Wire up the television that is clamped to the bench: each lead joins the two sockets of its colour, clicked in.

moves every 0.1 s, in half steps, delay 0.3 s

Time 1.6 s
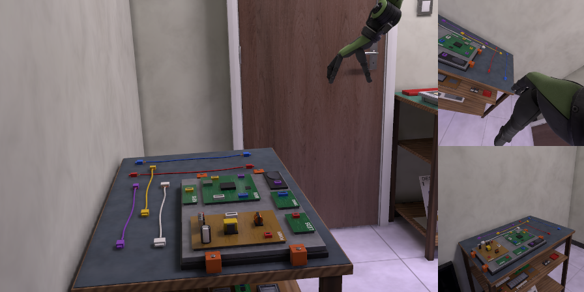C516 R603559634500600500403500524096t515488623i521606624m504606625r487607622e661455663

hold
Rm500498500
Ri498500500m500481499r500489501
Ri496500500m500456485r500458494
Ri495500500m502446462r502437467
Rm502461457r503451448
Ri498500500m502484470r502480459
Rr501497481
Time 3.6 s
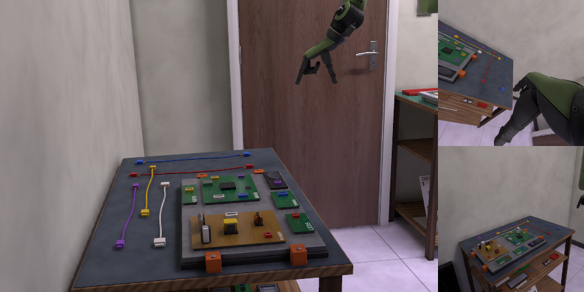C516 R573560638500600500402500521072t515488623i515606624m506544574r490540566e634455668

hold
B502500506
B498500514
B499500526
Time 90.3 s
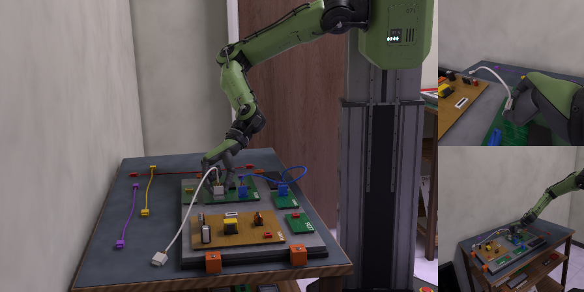C516 R496611538505585448401496485008t517532624i517565625m507545563r489543556e510538632

hold
R498512496500498498500
R496514496500496498500
R496516496500494498500
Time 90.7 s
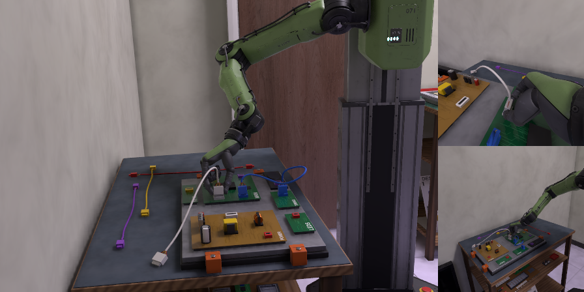C516 R496611538505585448401496485008t517532624i517565625m507545563r489543556e510538631

R496516496500494498500
R498518496500504498500
R501520494500516500500
R503520494500520500500
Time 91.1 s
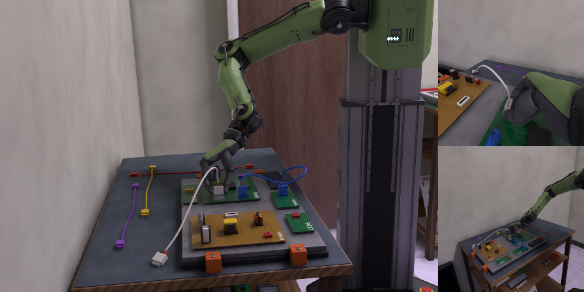C516 R495611538507585448402497481008t517532624i516565625m507545563r489543556e509537631

R503520494502518498500
R498516496502506498500
R496510498500492498500
R496512498500488500500
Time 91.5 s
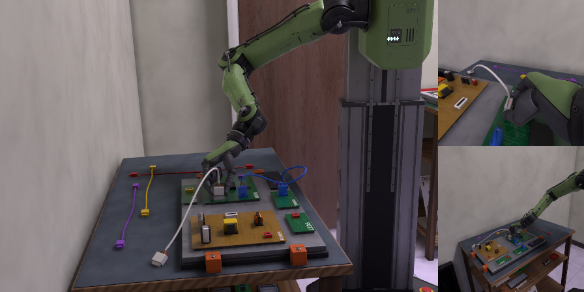C516 R496613537501585447400497493002t518536623i517562624m507545563r489543556e514546632

Ri505467483
Rt502534482i506466482
hold
hold
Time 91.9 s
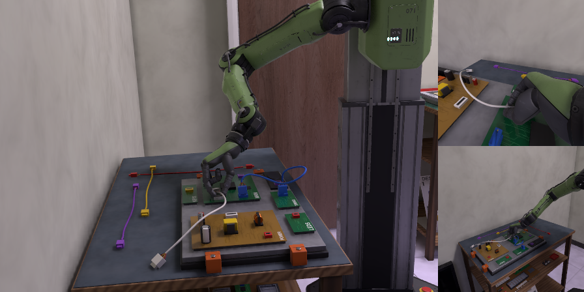C516 R496613537503585447401496488002t519536623i517561624m507545563r489543556e513544632

R500510500i507467482
Rt501526488i505474488m500499501r501499502
R498506500t499505497i501494497m500497504r501499505
R496502500t498485501i500513501m500498508r501498509
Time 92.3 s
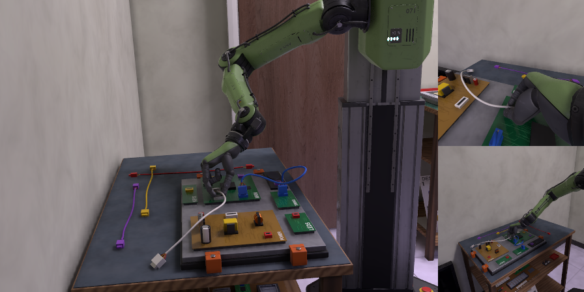C516 R495613537503585447401496488002t517536623i516561624m507545563r489543556e512543632

R494492501498500500500t497480501i499517501r500498508
R494480503t497478502i499519502
R492468513502502502500t498486500i500508500m500501504
R493460525509506509500t500497500i500501500
